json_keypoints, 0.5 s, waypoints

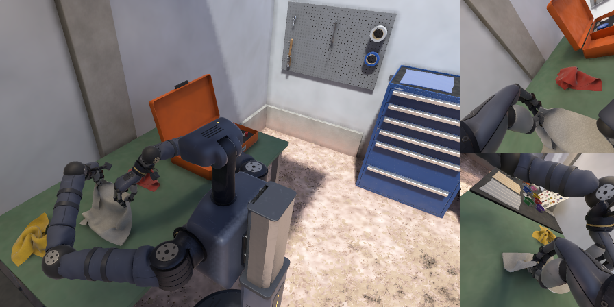R 480 58 940, 6 13 -99, 44 88 15, 0, tips 16 41 122, 23 55 124, 6 53 124, -10 43 56, -22 42 51. L 645 49 965, 8 -20 -98, -74 64 -19, 2, tips 14 -39 124, 23 -56 125, 6 -55 125, -11 -43 56, -22 -42 51. Base. Camera -342 559 1803, 45 -68 -58, -83 -55 1
{"right": {"points": [472.5, 41.7, 1059.0, 475.6, 48.8, 938.9, 484.5, 66.4, 941.8], "thumb": [15.9, 40.9, 122.1], "index": [23.5, 55.1, 124.3], "middle": [5.5, 53.5, 123.5], "ring": [-10.0, 42.9, 55.7], "little": [-22.0, 42.1, 50.9]}, "left": {"points": [635.2, 73.1, 1082.2, 636.9, 56.0, 962.9, 652.8, 42.2, 967.1], "thumb": [14.5, -38.7, 124.0], "index": [23.0, -55.5, 125.3], "middle": [6.2, -54.8, 124.7], "ring": [-10.5, -42.7, 55.7], "little": [-22.1, -41.8, 51.0]}, "base": [0.0, 0.0, 0.000]}

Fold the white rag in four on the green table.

{"right": {"points": [473.1, 3.2, 1013.2, 475.1, 6.9, 892.8, 484.4, 24.5, 895.2], "thumb": [15.9, 43.0, 121.5], "index": [23.2, 54.0, 123.8], "middle": [5.9, 52.4, 123.1], "ring": [-10.8, 42.6, 55.9], "little": [-21.3, 41.3, 51.3]}, "left": {"points": [638.2, 28.7, 1033.0, 636.3, 8.9, 914.2, 652.7, -2.0, 917.5], "thumb": [15.5, -48.1, 120.9], "index": [22.2, -51.2, 123.8], "middle": [6.4, -51.5, 122.8], "ring": [-10.3, -42.7, 55.6], "little": [-21.4, -40.9, 51.6]}}
